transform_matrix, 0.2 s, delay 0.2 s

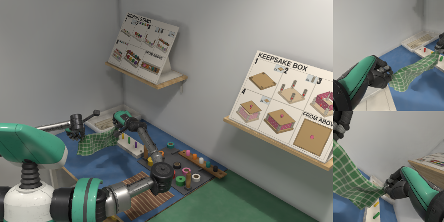R 743 -206 210, 57 31 -76, 55 54 64, 0, tips 16 42 123, 21 53 126, 4 52 124, -13 47 122, -28 49 110. L 609 -58 217, 30 -13 -94, -78 -61 -16, 0, tips 15 -45 122, 23 -57 126, 3 -55 125, -13 -50 122, -28 -52 109. Base. Camera -888 -489 1165, 88 1 -47, 2 -100 1
right matrix: -0.603 0.553 0.574 0.743 0.786 0.536 0.310 -0.206 -0.136 0.638 -0.758 0.210; gripper: 0.000; thumb: 0.016 0.042 0.123; index: 0.021 0.053 0.126; middle: 0.004 0.052 0.124; ring: -0.013 0.047 0.122; little: -0.028 0.049 0.110
left matrix: 0.555 -0.776 0.300 0.609 -0.781 -0.610 -0.132 -0.058 0.286 -0.161 -0.945 0.217; gripper: 0.000; thumb: 0.015 -0.045 0.122; index: 0.023 -0.057 0.126; middle: 0.003 -0.055 0.125; ring: -0.013 -0.050 0.122; little: -0.028 -0.052 0.109
base: 0.000 0.000 0.000

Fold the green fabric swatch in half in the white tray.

right matrix: -0.593 0.538 0.599 0.744 0.791 0.528 0.309 -0.206 -0.150 0.657 -0.739 0.217; thumb: 0.017 0.055 0.118; index: 0.020 0.042 0.122; middle: 0.004 0.049 0.123; little: -0.027 0.050 0.110
left matrix: 0.547 -0.774 0.319 0.610 -0.781 -0.609 -0.137 -0.059 0.301 -0.174 -0.938 0.225; thumb: 0.019 -0.069 0.109; index: 0.020 -0.040 0.118; middle: 0.004 -0.046 0.121
